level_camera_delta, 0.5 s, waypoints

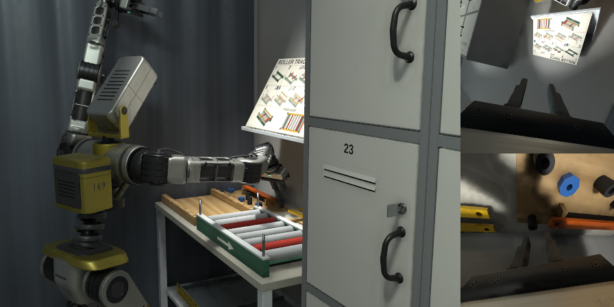R 200 480 1975, 35 85 39, -75 0 66, 30. L -261 -207 1879, 93 28 -24, 21 13 97, 41. Camera 551, 0 16 99, 100 1 0

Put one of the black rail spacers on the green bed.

R500543493501500500500 L500500500
